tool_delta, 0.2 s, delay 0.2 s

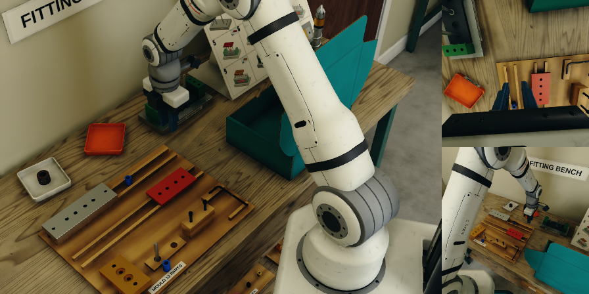R -126 925 1022, 0 100 1, 73 0 -68, 22. Base. Camera 1913, 0 70 71, 100 0 0

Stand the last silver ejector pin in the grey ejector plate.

R422567508500500500500 B500500500
